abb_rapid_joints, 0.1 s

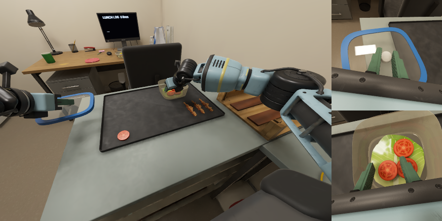R joints 130 40 -96 79 -114 54 45, 760 -268 42, 66 4 -75, 6 -100 0, 54. L joints 118 49 -70 105 -122 60 37, 680 191 131, 74 -31 -59, -38 -92 0, 22. Torso joints 247. Base. Head -22 41. Camera 240 -31 375, 70 -28 -66, -37 -93 0
T_ROB_R: MoveAbsJ [129.9,40.0,-96.2,78.6,-114.4,54.4,44.7], vmax, fine, tool0;
T_ROB_R: g_MoveTo 54.4;
T_ROB_L: MoveAbsJ [118.0,48.5,-69.8,105.0,-122.3,59.5,37.4], vmax, fine, tool0;
T_ROB_L: g_MoveTo 22.1;
Set_torso [247.1];
Set_base [0.0,0.0,0.0];
Set_head [-21.6,41.1];

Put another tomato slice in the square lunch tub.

T_ROB_R: MoveAbsJ [132.0,40.5,-94.8,79.4,-112.2,56.6,43.1], vmax, fine, tool0;
T_ROB_R: g_MoveTo 58.4;
T_ROB_L: MoveAbsJ [118.0,48.5,-69.8,105.1,-122.3,59.5,37.4], vmax, fine, tool0;
T_ROB_L: g_MoveTo 13.8;
Set_base [0.0,0.1,0.0];
